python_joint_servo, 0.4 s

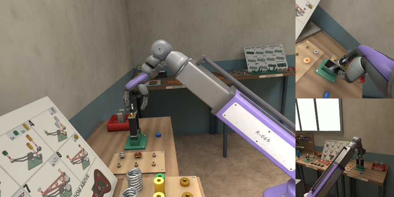R joints 39 130 145 13 -95 -17, 535 -314 967, 0 0 -100, 96 -28 0, 35, tips 15 26 122, 26 78 124, 7 73 124, -9 32 78, -18 32 70. Torso joints 263. Base. Camera 632 364 1181, -20 -94 -26, -97 23 -9
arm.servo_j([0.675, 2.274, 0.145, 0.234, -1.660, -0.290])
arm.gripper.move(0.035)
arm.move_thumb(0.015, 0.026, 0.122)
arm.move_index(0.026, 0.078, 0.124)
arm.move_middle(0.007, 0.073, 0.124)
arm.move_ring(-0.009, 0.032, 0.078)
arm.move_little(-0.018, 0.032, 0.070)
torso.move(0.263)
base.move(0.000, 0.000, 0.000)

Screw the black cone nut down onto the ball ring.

arm.servo_j([0.616, 2.273, 0.146, 0.193, -1.651, -0.244])
arm.gripper.move(0.027)
arm.move_index(0.024, 0.068, 0.122)
arm.move_middle(0.006, 0.069, 0.123)
arm.move_ring(-0.009, 0.031, 0.078)
arm.move_little(-0.018, 0.033, 0.071)
